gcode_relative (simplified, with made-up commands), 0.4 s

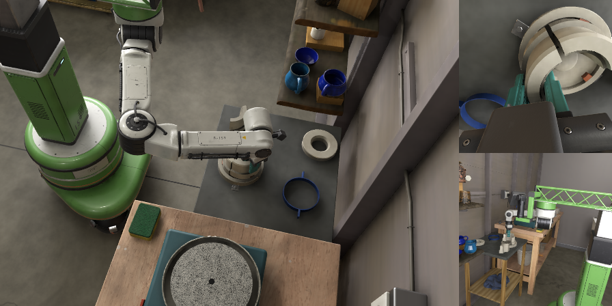R 736 -229 81, 0 0 -100, -67 75 0, 26. Base. Camera 753 -964 1266, -7 54 -84, 98 20 5

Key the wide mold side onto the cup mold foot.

G91 G1 X-4.2 Y5.6 Z-4.4 A0.0 B0.5 C0.8 S15.4
